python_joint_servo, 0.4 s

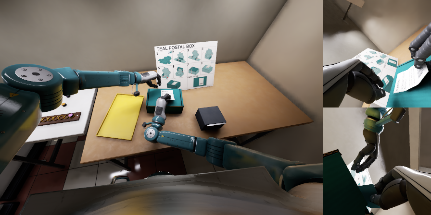R joints 33 3 -75 74 -73 -97 85, 515 -80 948, 75 -54 -39, 45 -3 89, 0, tips 15 42 123, 22 52 125, 4 53 125. L joints 90 12 -123 58 30 17 66, 618 -33 968, 22 -41 -88, -43 77 -47, 4, tips 15 -37 124, 21 -56 125, 4 -56 125. Torso joints 370. Base. Head -6 54. Camera 120 -7 1417, 59 -6 -81, -10 -99 0
right.servo_j([0.576, 0.059, -1.307, 1.293, -1.278, -1.686, 1.489])
right.gripper.move(0.000)
right.move_thumb(0.015, 0.042, 0.123)
right.move_index(0.022, 0.052, 0.125)
right.move_middle(0.004, 0.053, 0.125)
left.servo_j([1.562, 0.211, -2.139, 1.007, 0.531, 0.299, 1.156])
left.gripper.move(0.004)
left.move_thumb(0.015, -0.037, 0.124)
left.move_index(0.021, -0.056, 0.125)
left.move_middle(0.004, -0.056, 0.125)
torso.move(0.370)
base.move(0.000, 0.000, 0.000)
head.move(-0.101, 0.941)

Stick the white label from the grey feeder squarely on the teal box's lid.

right.servo_j([0.576, 0.059, -1.306, 1.294, -1.278, -1.685, 1.488])
right.move_thumb(0.017, 0.051, 0.120)
right.move_index(0.021, 0.044, 0.121)
right.move_middle(0.004, 0.049, 0.123)
left.servo_j([1.522, 0.077, -2.119, 0.920, 0.538, 0.240, 1.173])
left.gripper.move(0.005)
left.move_thumb(0.015, -0.037, 0.125)
left.move_index(0.021, -0.056, 0.126)
left.move_middle(0.004, -0.057, 0.126)
